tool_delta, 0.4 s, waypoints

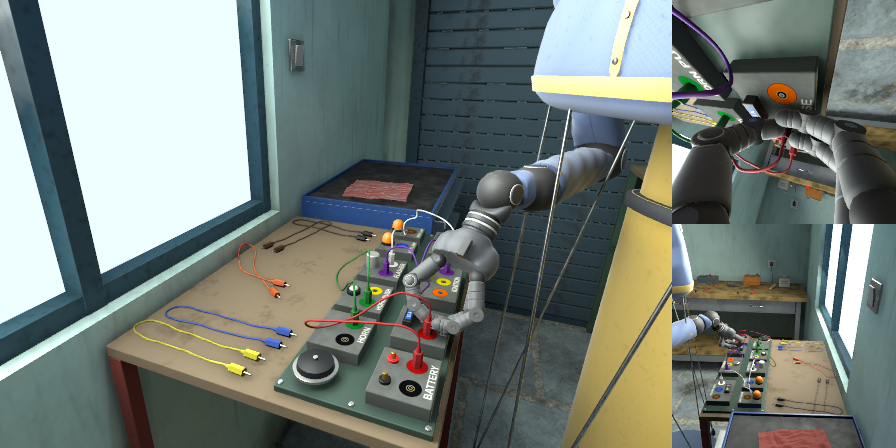R 160 401 576, -50 77 -40, 79 21 -58, 0, tips 0 -10 160, 15 -1 159, -15 17 162. Base. Camera 453, 0 36 93, 100 -1 0

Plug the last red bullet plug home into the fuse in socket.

R495500496498504501515t500490499i500515500m500508499 B500500500
